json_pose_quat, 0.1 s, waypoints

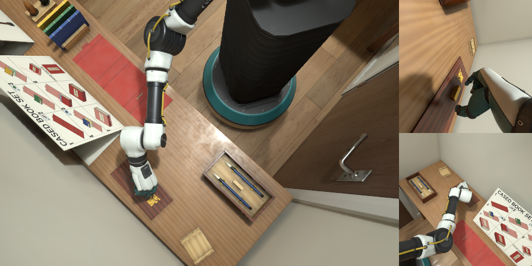R 463 -657 41, 29 -55 -79, 89 46 1, 37, tips 15 11 124, 15 82 125, 6 44 74, -10 40 66, -21 39 59. Base. Camera 493 -449 1084, -15 4 -99, 27 96 0
{"arm": {"position": [0.463, -0.657, 0.041], "rotation": [0.280, 0.493, 0.807, -0.167], "gripper": 0.037, "thumb": [0.015, 0.011, 0.124], "index": [0.015, 0.082, 0.125], "middle": [0.006, 0.044, 0.074], "ring": [-0.010, 0.040, 0.066], "little": [-0.021, 0.039, 0.059]}, "base": [0.000, 0.000, 0.000]}

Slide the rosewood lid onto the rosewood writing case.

{"arm": {"position": [0.461, -0.656, 0.035], "gripper": 0.033, "thumb": [0.015, 0.016, 0.124], "index": [0.015, 0.077, 0.125], "ring": [-0.010, 0.041, 0.065], "little": [-0.021, 0.040, 0.059]}}
